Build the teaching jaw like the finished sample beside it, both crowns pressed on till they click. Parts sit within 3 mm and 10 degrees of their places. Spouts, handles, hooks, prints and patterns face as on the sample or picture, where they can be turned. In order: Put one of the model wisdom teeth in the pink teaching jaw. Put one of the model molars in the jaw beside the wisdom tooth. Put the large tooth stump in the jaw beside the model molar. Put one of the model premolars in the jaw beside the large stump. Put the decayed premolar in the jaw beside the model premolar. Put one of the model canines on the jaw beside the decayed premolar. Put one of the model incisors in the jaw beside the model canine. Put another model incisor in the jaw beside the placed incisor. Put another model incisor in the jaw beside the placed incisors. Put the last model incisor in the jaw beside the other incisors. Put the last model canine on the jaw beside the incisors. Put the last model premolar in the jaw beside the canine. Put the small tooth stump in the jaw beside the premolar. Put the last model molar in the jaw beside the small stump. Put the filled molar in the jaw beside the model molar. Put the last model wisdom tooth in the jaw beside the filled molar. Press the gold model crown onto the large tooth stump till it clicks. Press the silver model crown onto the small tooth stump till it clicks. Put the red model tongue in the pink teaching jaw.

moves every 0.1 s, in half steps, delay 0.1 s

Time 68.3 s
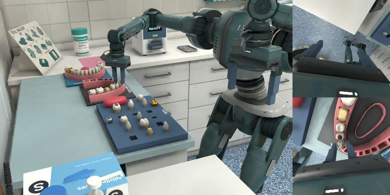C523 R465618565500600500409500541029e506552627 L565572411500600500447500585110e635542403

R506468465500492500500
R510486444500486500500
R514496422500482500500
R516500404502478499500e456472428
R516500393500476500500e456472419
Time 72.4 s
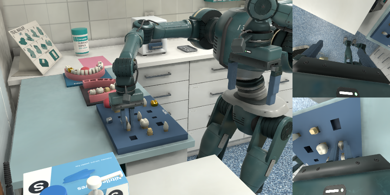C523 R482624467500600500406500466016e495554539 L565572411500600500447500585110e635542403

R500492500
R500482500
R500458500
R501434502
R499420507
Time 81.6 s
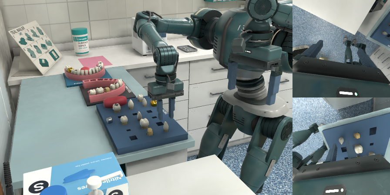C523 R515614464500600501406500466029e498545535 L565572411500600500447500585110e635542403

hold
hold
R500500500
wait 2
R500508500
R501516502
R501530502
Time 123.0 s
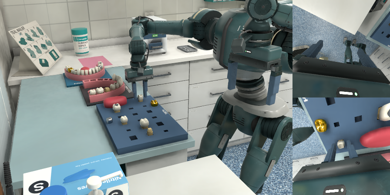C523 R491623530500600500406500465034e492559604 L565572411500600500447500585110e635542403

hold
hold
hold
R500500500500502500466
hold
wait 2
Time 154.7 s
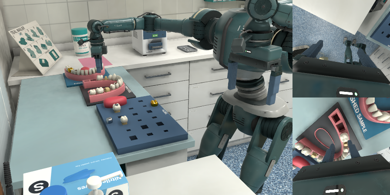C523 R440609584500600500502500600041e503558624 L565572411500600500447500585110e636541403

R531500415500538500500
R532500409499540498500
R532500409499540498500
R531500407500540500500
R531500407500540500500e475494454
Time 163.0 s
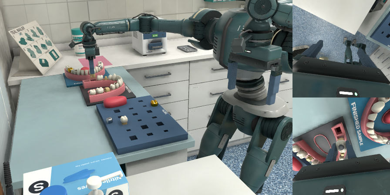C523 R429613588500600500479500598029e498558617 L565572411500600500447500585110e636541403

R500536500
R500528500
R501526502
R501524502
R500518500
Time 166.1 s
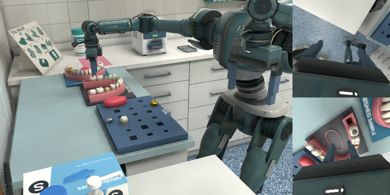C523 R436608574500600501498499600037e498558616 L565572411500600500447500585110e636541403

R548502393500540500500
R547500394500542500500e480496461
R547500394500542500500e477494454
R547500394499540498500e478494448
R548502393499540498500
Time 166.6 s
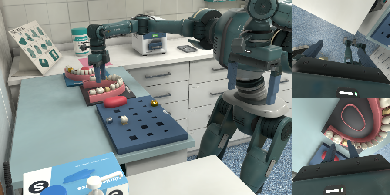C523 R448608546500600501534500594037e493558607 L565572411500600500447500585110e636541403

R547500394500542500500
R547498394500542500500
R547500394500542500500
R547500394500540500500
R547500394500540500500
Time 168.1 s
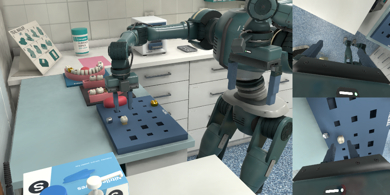C523 R477613480500600500594500534037e489559554 L565572411500600500447500585110e636541403

R500508500
hold
hold
hold
R498506501
R498516501
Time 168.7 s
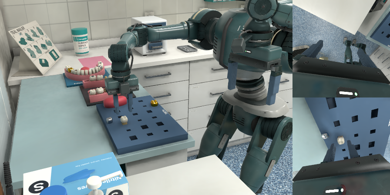C523 R477615480500600500594500534037e489560554 L565572411500600500447500585110e636541403

R498532501
R499540498
R499536498
R500522500
R501510502
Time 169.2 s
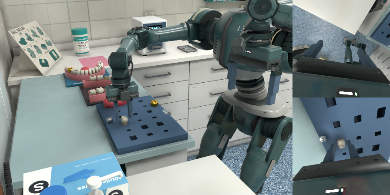C523 R477621480500600500594500534037e489564553 L565572411500600500447500585110e636541403

R500504500
hold
R500500500
R500498500500500500463
hold
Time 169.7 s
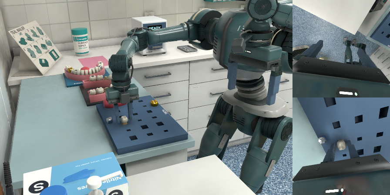C523 R477623480500600500594500534037e489564553 L565572411500600500447500585110e636541403

hold
hold
hold
R500494500
R500486500
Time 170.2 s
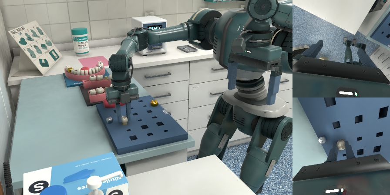C523 R477623480500600500594500534024e489564553 L565572411500600500447500585110e636541403

R500462500e498474501
R501440502
R498420505500498500500
R496418509500494500500
R486430524500488500500
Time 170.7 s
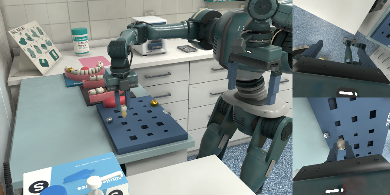C523 R477609481500600500594500535024e489558554 L565572411500600500447500585110e636541403

R478450542500482500500
R467474564500474500500
R458490578500468500500
R453498588500464500500
R452500591500462500500
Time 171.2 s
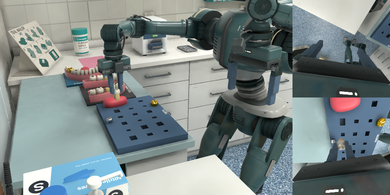C523 R470600493500600500586500552024e487553565 L565572411500600500447500585110e636541403

R453500592502462499500
R451500593502460499500
R450500592500460500500
R450502592500462500500
R451502593500462500500
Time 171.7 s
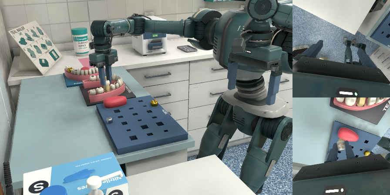C523 R456600519500600500560500580024e487554585 L565572411500600500447500585110e636541403

R453500592500462500500
R453500592500460500500
R452500591501460502500
R450500592501460502500
R450500592500462500500
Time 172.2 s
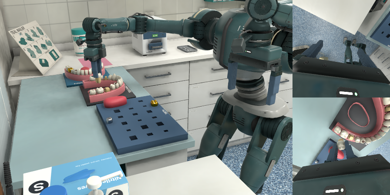C523 R444600544500600500528500596024e490555600 L565572411500600500447500585110e636541403

R451500593500462500500e513494532
R451500593499460503500
R451498593499460503500
R452500591500460500500
R454500587500462500500
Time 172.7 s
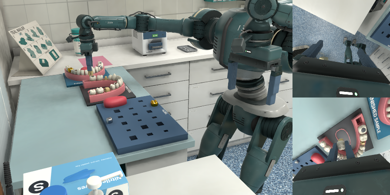C523 R431600568500600500494500600024e493555607 L565572411500600500447500585110e636541403

R458500581501466502500
R465502565501472502500
R475504546501478502500
R487508526501488502500
R493512513501494502500
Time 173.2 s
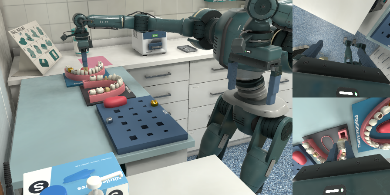C523 R422601585500600500469500595024e493555607 L565572411500600500447500585110e636541403

R497512504
R498508501
R500504500
R502502499
R502502499
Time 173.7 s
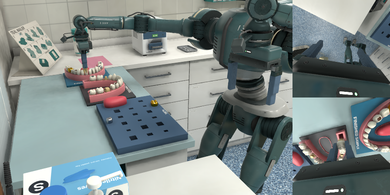C523 R421603586500600500467500594024e493556607 L565572411500600500447500585110e636541403

hold
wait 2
R500508500
R498516501
R498528501
R497536499
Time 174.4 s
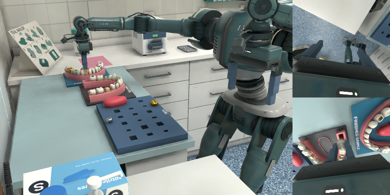C523 R421605586500600500467500594024e493556607 L565572411500600500447500585110e636541403

R500544500
R500548500
R500544500
R500536500
R500528500
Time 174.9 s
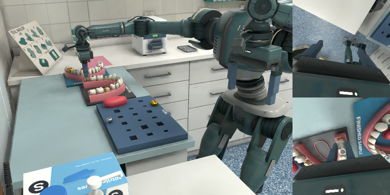C523 R421615586500600500467500594024e493561607 L565572411500600500447500585110e636541403

R500526500
R500522500
R500518500
hold
hold
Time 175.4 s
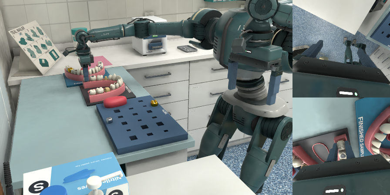C523 R421620586499600500467500594024e493562607 L565572411500600500447500585110e636541403

R500510500
R500506500
R500504500
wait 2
R500502500502500499518
hold
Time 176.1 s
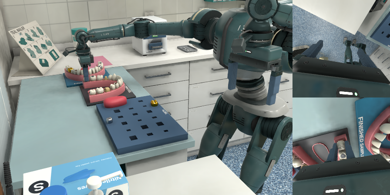C523 R421620586499600500467500594024e493562607 L565572411500600500447500585110e636541403

hold
R500496500
R500490500
R500484500
R500464500
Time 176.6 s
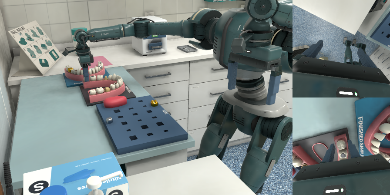C523 R421620586500600501467499594042e493562607 L565572411500600500447500585110e636541403

R504446498499498498500
R513448491499494498500
R523464480500488500500
R539484467500480500500
R557496455500474500500
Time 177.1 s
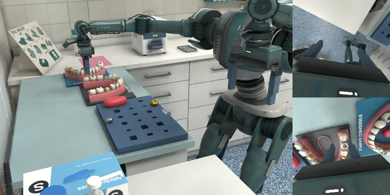C523 R424609584500600500463500593042e494558609 L565572411500600500447500585110e636541403

R572500444500466500500
R579500436499462498500e520496532 Le500502500
R583500431499460498500
R586500432499460498500
R586500432499460498500
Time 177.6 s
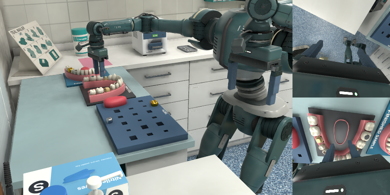C523 R444608567499600501434499575042e499558617 L565572411500600500447500585110e636541403

R586502432499460498500
R583502431499460498500
R583500431499460498500
R583500431499460498500
R586500432500460500500e486494474
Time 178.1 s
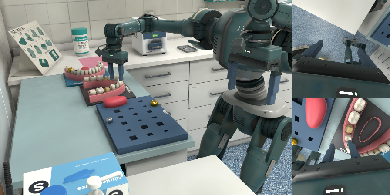C523 R466608550500600500412500547042e499559617 L565572411500600500447500585110e636541403

R582500434500462500500e482492467
R583500431499460498500e478496460
R583500431499460498500e476498452
R584500433499460498500
R582502434500462500500
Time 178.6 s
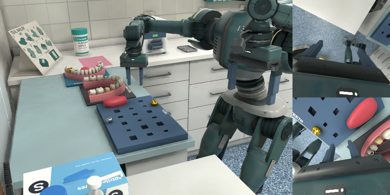C523 R486609534500600500401500516042e494558608 L565572411500600500447500585110e636541403

R576504440500464500500
R562510450499470498500
R546516463499478498500
R529520477500488500500
R515522490500494500500
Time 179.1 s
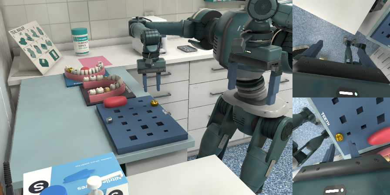C523 R504611519500600500401500485042e488558593 L565572411500600500447500585110e636541403

R504518498
R500514500
hold
R500504500
hold
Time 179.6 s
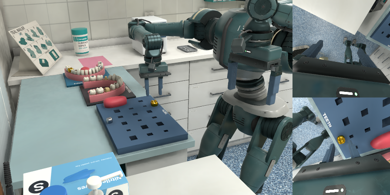C523 R505615518500600500401500484042e488560591 L565572411500600500447500585110e636541403

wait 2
R500504500500498500500
R500510500500496500500
R501524502500496500500
R499536503
R499540503500498500500
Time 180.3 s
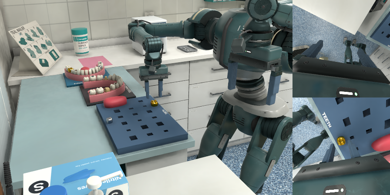C523 R506618518500600500402500482042e488562591 L565572411500600500447500585110e636541403

R500538500
R500528500
R500518500
hold
hold
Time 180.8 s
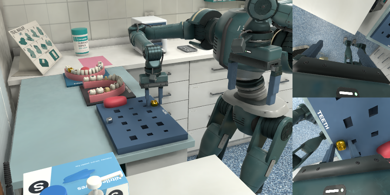C523 R505626519500600500402500481042e488566591 L565572411500600500447500585110e636541403

hold
R500500500500500500460
hold
hold
hold
hold
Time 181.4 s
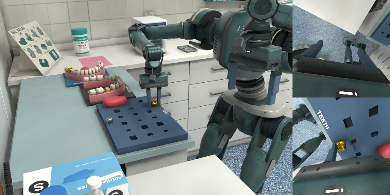C523 R505626519500600500402500481029e488566591 L565572411500600500447500585110e636541403

hold
R500496500
R500490500
R500470500e499480498
R500446500e498468501
R495430503500504500500
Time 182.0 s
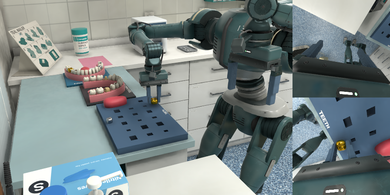C523 R505621519500600500402500481029e488564591 L565572411500600500447500585110e636541403

R486428508500510500500
R472444515500518500500
R457468526500526500500
R445488533502532499500
R438496537500536500500
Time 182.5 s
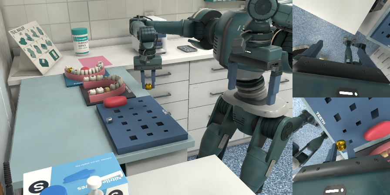C523 R500608522500600500400500493029e489557596 L565572411500600500447500585110e636541403

R434500538500538500500
R434500538500540500500
R434500538500540500500
R434500538501540502500
R433502539501540502500
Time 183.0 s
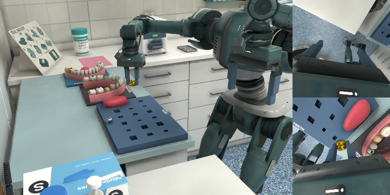C523 R482607533500600500405501531029e493558606 L565572411500600500447500585110e636541403

R433500539500540500500
R434500538500540500500
R434500538501540502500
R436500538501538502500e505494509
R438500537500536500500e502494504
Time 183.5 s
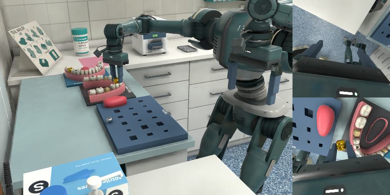C523 R464608543500600500423500563029e495558611 L565572411500600500447500585110e636541403

R445502533500532500500e500498500
R457506526500526500500
R472506515501518502500
R484508509501510502500
R493510504
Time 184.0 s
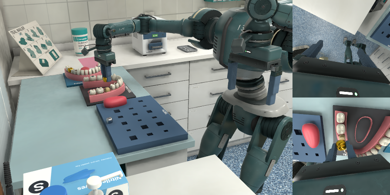C523 R453608550500600500439500579029e495558611 L565572411500600500447500585110e636541403

R498510501
R500508500
R502504499
R502502499
hold
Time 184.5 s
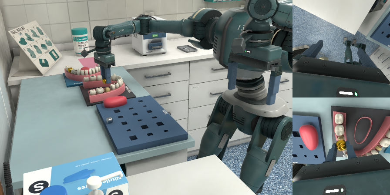C523 R452611550500600500440500580029e495559611 L565572411500600500447500585110e636541403

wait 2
R500506500
R501512502
R501522502
R501526502
R500530500
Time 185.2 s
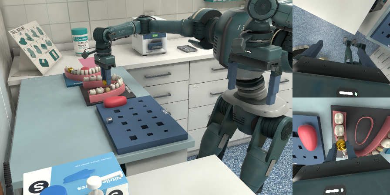C523 R453612550500600500440500580029e495559611 L565572411500600500447500585110e636541403

R500526500
R500522500
R500518500
R500518500
R500516500
